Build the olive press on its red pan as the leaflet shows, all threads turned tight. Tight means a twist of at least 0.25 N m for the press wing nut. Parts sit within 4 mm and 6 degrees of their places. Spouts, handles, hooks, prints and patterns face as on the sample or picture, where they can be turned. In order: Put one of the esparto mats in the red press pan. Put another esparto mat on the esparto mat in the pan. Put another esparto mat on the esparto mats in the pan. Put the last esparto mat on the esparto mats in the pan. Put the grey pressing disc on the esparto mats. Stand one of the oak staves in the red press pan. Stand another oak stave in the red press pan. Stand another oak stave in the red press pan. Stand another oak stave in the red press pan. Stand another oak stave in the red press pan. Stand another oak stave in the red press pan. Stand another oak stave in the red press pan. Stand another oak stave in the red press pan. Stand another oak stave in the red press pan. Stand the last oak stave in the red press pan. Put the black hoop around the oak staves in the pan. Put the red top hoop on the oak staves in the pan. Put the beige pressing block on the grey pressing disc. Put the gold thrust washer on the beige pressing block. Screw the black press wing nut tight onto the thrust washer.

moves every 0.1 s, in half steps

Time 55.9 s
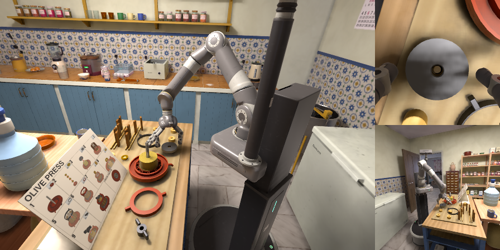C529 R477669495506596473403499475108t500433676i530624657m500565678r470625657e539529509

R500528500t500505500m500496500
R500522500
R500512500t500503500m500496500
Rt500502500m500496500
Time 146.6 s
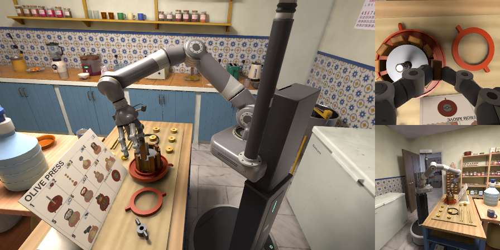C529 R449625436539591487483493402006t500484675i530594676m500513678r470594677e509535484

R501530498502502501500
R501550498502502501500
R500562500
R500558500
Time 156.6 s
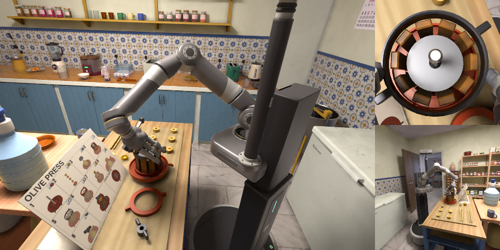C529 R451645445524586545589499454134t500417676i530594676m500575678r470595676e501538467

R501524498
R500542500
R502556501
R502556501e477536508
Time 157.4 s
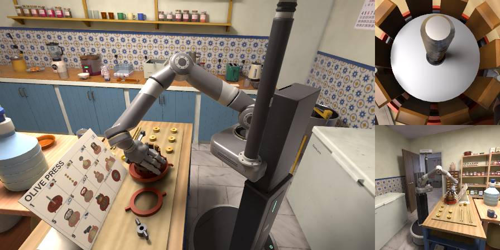C529 R451664445525586546589499454134t500417676i530594676m500575678r470595676e495548468

hold
R500498500
hold
hold
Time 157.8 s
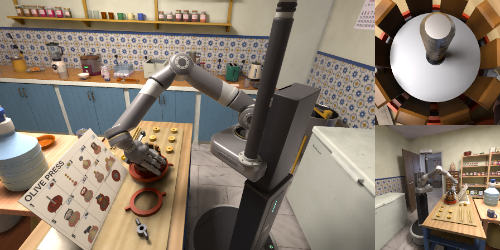C529 R451664445524586545589499454134t500417676i530594676m500575678r470595676e494548468

hold
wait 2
Rt500526503i500500501m500458500r500499500
Rt500519503i500499501m500469502r500498501
Rt500513502i500498501m500479502
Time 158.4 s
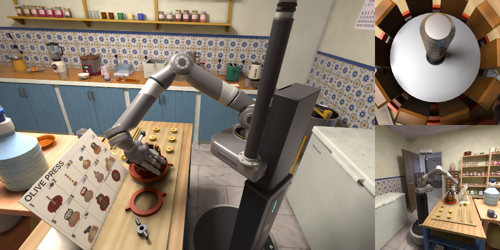C529 R451664445524586545589499454134t500417676i530595676m500575678r470594677e495548468

Rt500508502i500499500m500486502r500499500
Rt500503501i500501500m500495501r500500499
R502496501t500500501i500502499m500501500r500501499
Rt500499501m500502500
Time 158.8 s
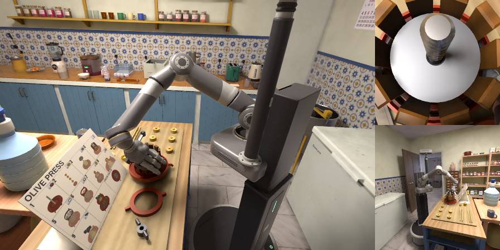C529 R451664445524586545589499454137t500415676i530595676m500575678r470593677e495548468

R500494500t500498501m500503500r500501500
R500486500t500494500i500511494m500510500r500511495
R499474494t500497500i500520489m500508500r500520489
R491476468496502502500t500495500i500520488m500510500r500520489
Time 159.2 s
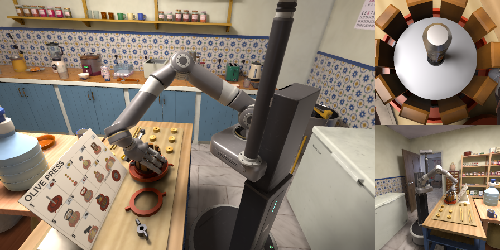C529 R451660444524586546589499454150t500411676i530604672m500584678r470603672e496546468

R481486439491506506500t500498500i500518488r500518488
R475502419488506506500i500512491r500512490
R478516412488506506500i500508493e479532475
R493522408487508508500i500504496e480534480
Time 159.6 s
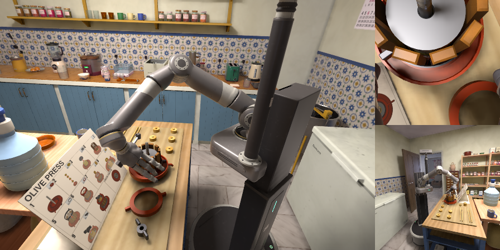C529 R447660428523590538586499450152t500409676i530622659m500590678r470618663e493550462

R508524409486508509500r500506494e486524485
R527522413486506509500e493512492
R545522419486506509500e496508499
R551522428487506508500i500501500e498506503
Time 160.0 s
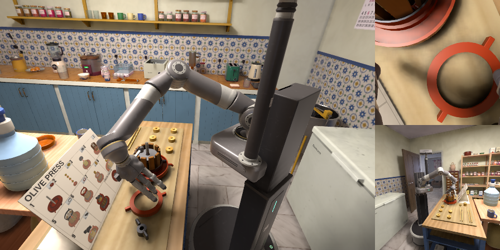C529 R452665408518594527583500445152t500409676i530624657m500590678r470619662e490554459

R547522440488506506500e496508502
R533522459492504504500e496510502
R519520477495502504500
R510510490
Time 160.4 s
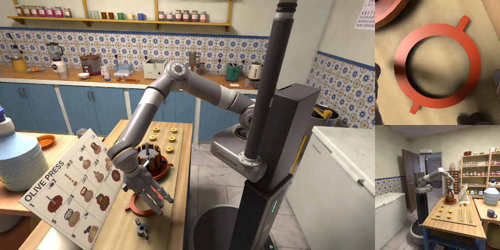C529 R459670398515596522582500442152t500409676i530625657m500590678r470619662e489556459

hold
hold
R499500502
hold
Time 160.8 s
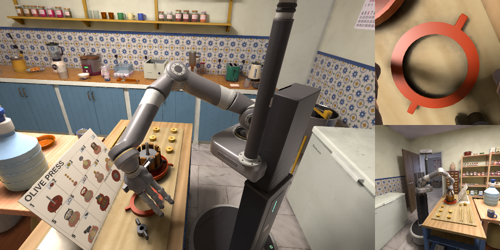C529 R459671397515597521582500442152t500409676i530625657m500590678r470619662e489556459

hold
R500510500
R500520500
R500528500
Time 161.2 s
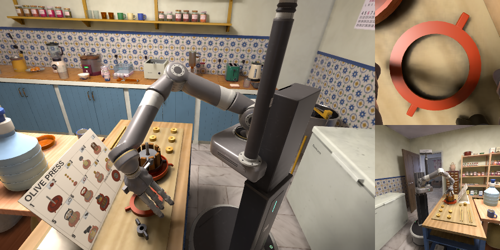C529 R459673398515597521582500442152t500409676i530625657m500590678r470619662e489557459

R500530500t500503500m500496500
R502528501t500504500m500495500
R502522501t500504500
R500512500t500504499m500496499
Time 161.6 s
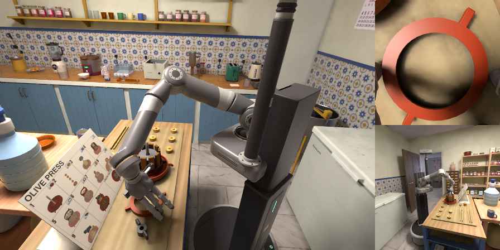C529 R459679398515597521582500442149t500412676i530625657m500585678r470619662e487561458

Rt500500499m500496500
Rt500498500m500496500
Rm500495500
Rm500495500
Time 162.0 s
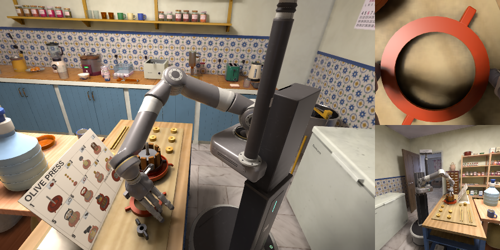C529 R459679397515597521582500442145t500411676i530625657m500579678r470619662e487561458

Rm500495500
Rt500505501i500499501m500495501r500505495
Rt500512503i500497503m500484503r500503498
Rt500520505i500493506m500472504r500499501
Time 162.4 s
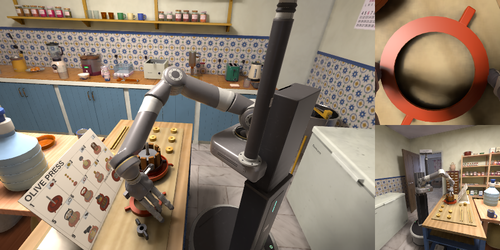C529 R459679397515597521582500442140t500413676i530623658m500577678r470619662e487561458

Rt500522505i500491507m500466503r500495504
Rt500523504i500492507m500464502r500492506
Ri500492506r500492506
Ri500492505r500494504
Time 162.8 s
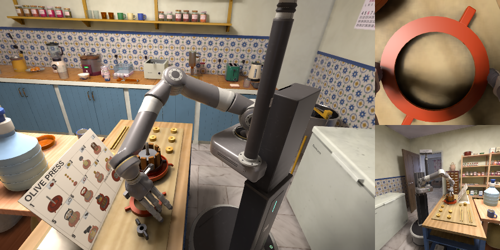C529 R459679397515597521582500442139t500414676i530613666m500577678r470612668e487561458

Ri500492505r500494504
R502498501500500500500i500492505m500465502r500495503
R502488501i500492505r500495503
R500476500i500492504r500496502
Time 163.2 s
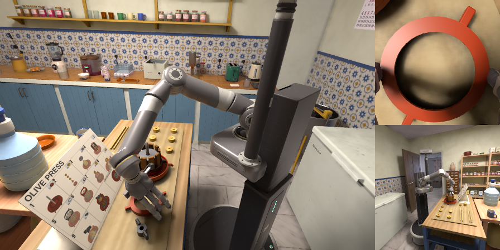C529 R459678398516597521582499442139t500415676i530603673m500577678r470606671e487561458

R500464500r500496502
R500450500i500496502r500496502e510476507
R499426502i500495502r500495502
R499406504
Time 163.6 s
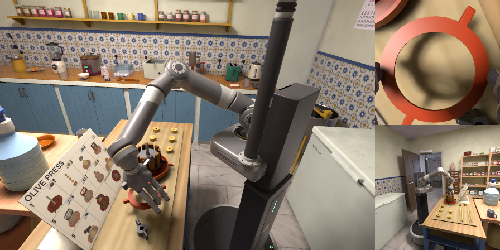C529 R459665398515597521582499442138t500415676i530597675m500577678r470600674e490554460

R501396516500504500500r500496502
R499396529500506500500r500495502e538442526
R494402548501508498500e539448534
R492412564501512498500
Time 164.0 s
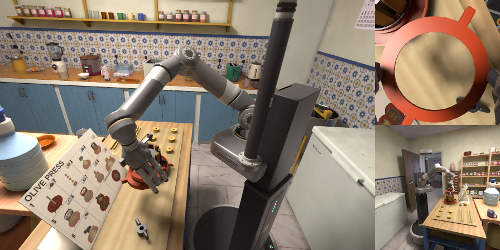C529 R458643406516597520579499438138t500415676i530595676m500577678r470595676e499541466

R491426580503516500500
R489440592503516500500
R487452598500518500500
R487460602500518500500e539478551
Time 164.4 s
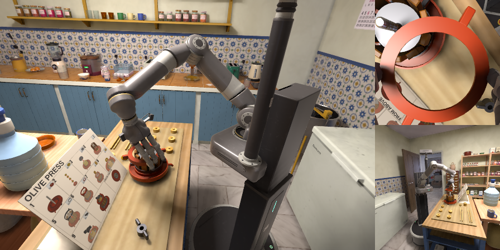C529 R456631426518597517570500428138t500415676i530595676m500577678r470594676e510531476

R487474605501518498500
R488492603501520498500
R488524583503516500500
R493554560503510500500
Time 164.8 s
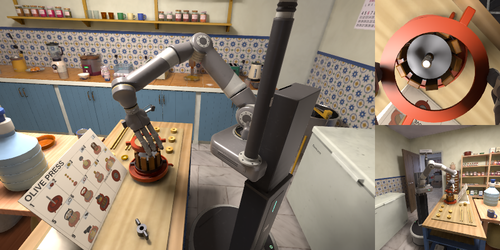C529 R453633447521597515560500420138t500415676i530595676m500577678r470594676e516530486

R496556529
R498540509502502501500
R501518498
hold
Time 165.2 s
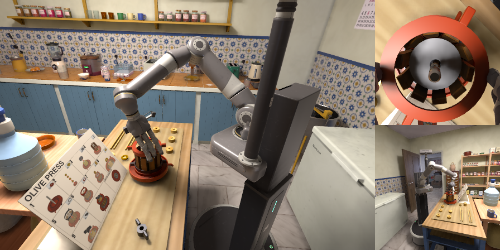C529 R453641449521596516559500419138t500415676i530595676m500577678r470594676e513534489

hold
hold
R501506498498500499500
R503514500e492518511
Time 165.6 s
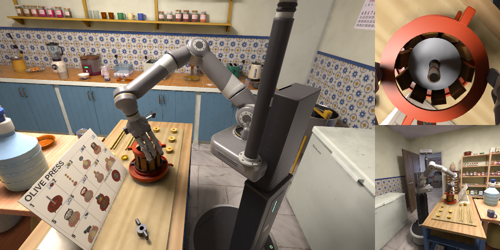C529 R453642449522596515559499419138t500415676i530595676m500577678r470594676e513534489

R502516501498500499500e493516510
R500514500
R501512498
R500514500
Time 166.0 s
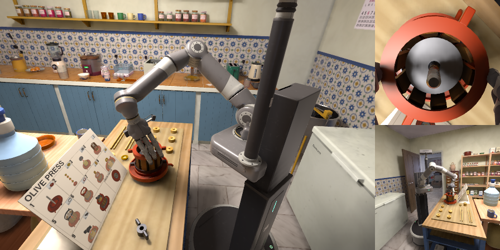C529 R453646449522596515559499419138t500415676i530595676m500577678r470594676e511537490

R500512500
R500510500
hold
R500500500
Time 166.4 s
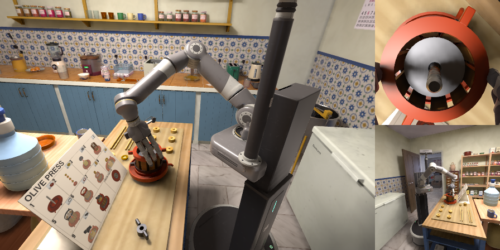C529 R453648449522596515559499419138t500415676i530595676m500577678r470594676e510538491

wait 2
R502498501t500517504m500474503
Rt500506502m500491502
R501496498t500499500m500501500
R501494498t500498500m500502500
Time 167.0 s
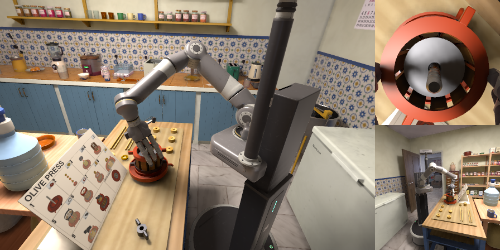C529 R453648449522596514559499419142t500413676i530595676m500578678r470594676e510538491

R500478500t500497500m500503500
R500460503t500496500m500504500
R498436509500504500500t500496500i500514493m500508500r500514493
R494416518500512500500t500499500i500520489r500520489
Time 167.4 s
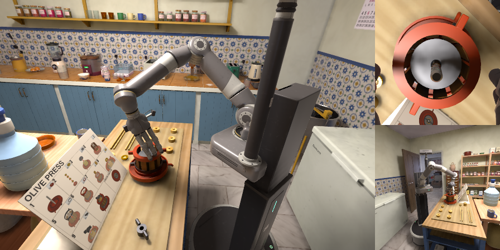C529 R453637450522597514557499418152t500408675i530601673m500586678r470601673e514534490

R485410536500524500500i500522486r500522487e532470501
R477418558501534498500t500505500i500519486m500495500r500520486e524482508
R469436579500546497500t500513500m500488500
R463456594498556499500m500489500
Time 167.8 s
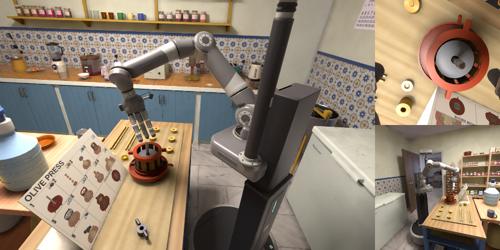C529 R447620464525597506530498405139t500417676i530623658m500579678r470623658e520529491

R459476599500564500500t500509500m500489500
R455486598501568498500t500506500m500489500
R445490581501568498500t500505500m500489500e474540518
R436492560502570501500t500506500m500489500e466546512
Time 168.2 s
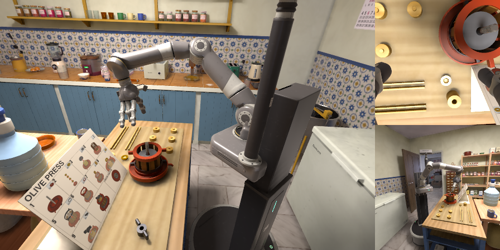C529 R436617483525596492478498403118t500425676i530624657m500566678r470624657e517535495

R428492534502572501500t500507500m500489500e457548498
R422490507502570501500t500508500m500489500e449548485
R414490479502568501500t500509500m500489500
R408494459502568501500t500509500m500489500
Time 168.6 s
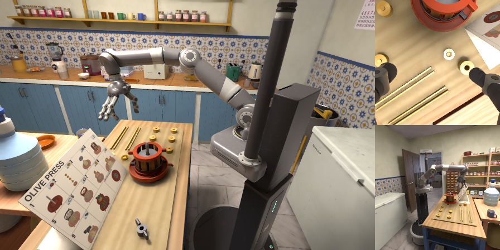C529 R420615484519596481435498424099t500432676i530624657m500555678r470625657e506546492

R408504447502566501500t500509500m500488500
R413520443500560503500t500509500m500489500
R424546448500552503500t500510500m500495500
R438572459500542503500t500510500m500496500
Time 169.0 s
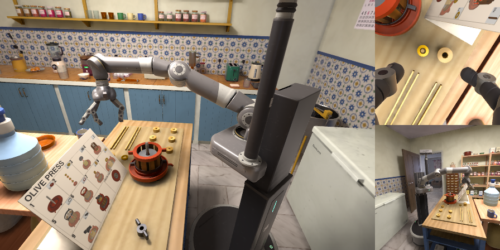C529 R400621472508596475406499466076t500443676i530624657m500543678r470625657e493559481

R457594473500526503500t500509500
R476604485499514502500t500511500
R490608493t500501499m500496499e498540526
R497610498t500506499i500496503m500487498r500496503
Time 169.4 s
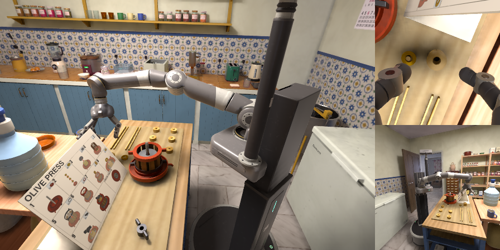C529 R395644469506596474403499475065t500451676i530624657m500540678r470625657e490570482

R498606499t500505500i500501500m500501500r500500499
R498596499t500508499i500498501m500493499r500498502
R500570497500500503500t500504500i500503498m500507501r500503498
R501544498
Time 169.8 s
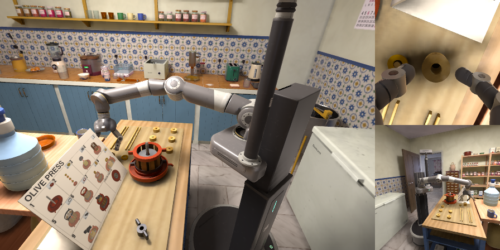C529 R395663469505596474403499475056t500457676i530624657m500537678r470624657e489578484

R502520501
hold
hold
hold
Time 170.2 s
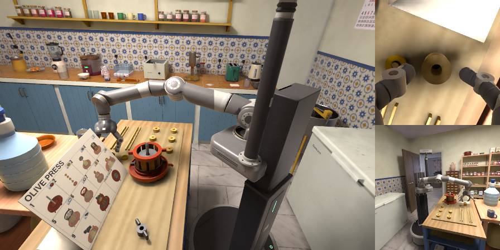C529 R395665469505597474403498475060t500457676i530625657m500541678r470625657e489579485

hold
R500510500
R500520500
R500528500
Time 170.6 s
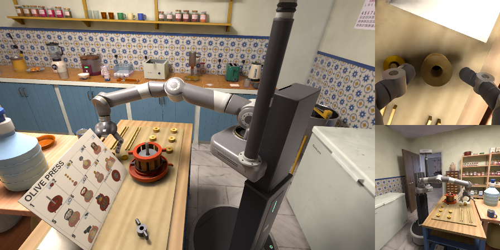C529 R395668469505597474403498475060t500457676i530625657m500541678r470625657e489580485

R500530500t500504500m500496500
R500528500t500505500m500495500
R500522500m500495500
R500510500t500505500m500495500
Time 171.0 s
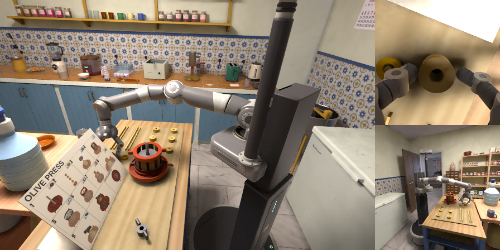C529 R395673469505596474403498475052t500461676i530625657m500536678r470625657e488584485

Rt500505500m500495500
Rt500505500m500495500
R500500500t500500501m500499500
Rt500503499i500499501m500494498r500499501
Rt500507498i500496504m500488497r500495504
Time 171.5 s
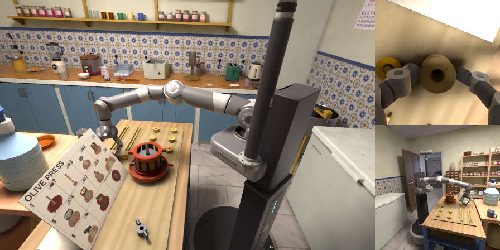C529 R395673469505597474403498475047t500463676i530625657m500534678r470625657e488584485

R502498501t500510497i500491507m500484495r500491507
R502484501i500491508m500485496r500492507
R504466501t500510498i500492506r500492506
R526450509i500492506r500492506e523450537
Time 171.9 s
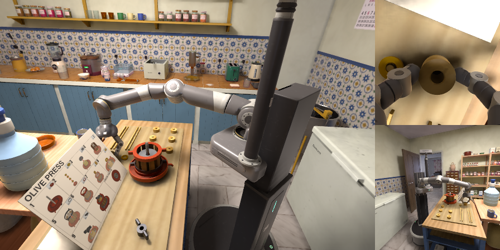C529 R395670469505597474403498475043t500465675i530615665m500531677r470616664e489581485

R547440520i500492505r500492506e543426559
R566434529i500492505r500492505e557416567
R576436529i500492505r500493504e564418565
R580440529i500492505r500497502
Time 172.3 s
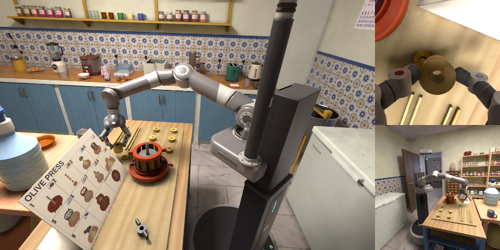C529 R409656474504597475403497475043t500465676i530606671m500531677r470606671e501564500

R581440528i500493504r500495502
R583438516
R580436502
R575434486i500498501r500495502
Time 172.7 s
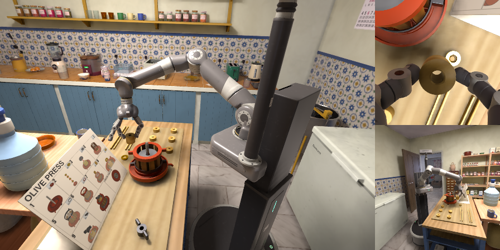C529 R424645478504597475403497475043t500465676i530600675m500531677r470601674e517546508

R573434472r500494503e562436504
R566436454e555442493
R558438441e546446482
R551442431e539450477
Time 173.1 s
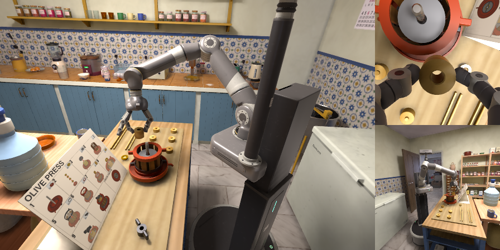C529 R441629469504597475403497475043t500465676i530598675m500531677r470595676e531532506

R549446427
R546460427
R543478432
R528502456
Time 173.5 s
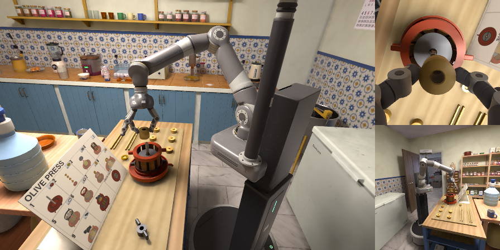C529 R452620453504597475403498475043t500465676i530598675m500531677r470595676e538522500

R510520483
R502518497
hold
hold
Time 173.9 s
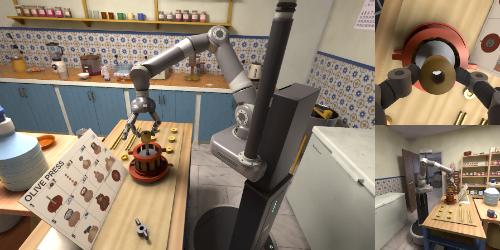C529 R453623450505597474403498475043t500465676i530598675m500531677r470595677e537523500

hold
R500508500
R501516498
R504518498
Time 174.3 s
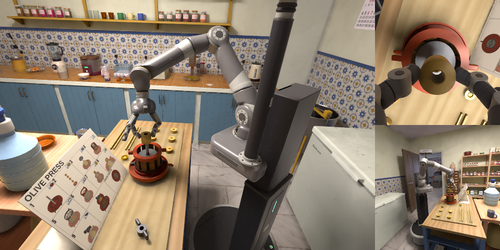C529 R453625450505597474403498475043t500465676i530598675m500531677r470595677e537523500

R503520500
R500522500
R500528500
R500544500e483520513
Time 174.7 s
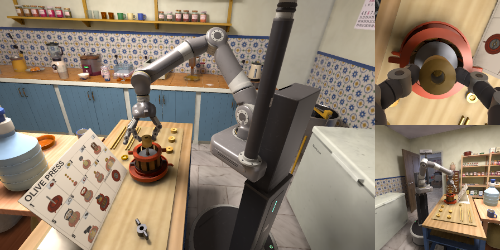C529 R454631450505597474403498475043t500465676i530598675m500532677r470595677e535525501

R500556500e478526516
R500554500
R500542500
R502530501
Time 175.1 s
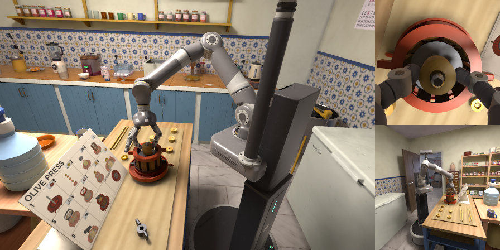C529 R454642450505596474403498475043t500465676i530598675m500531677r470595677e530530504

R502520501
hold
R500502500
hold
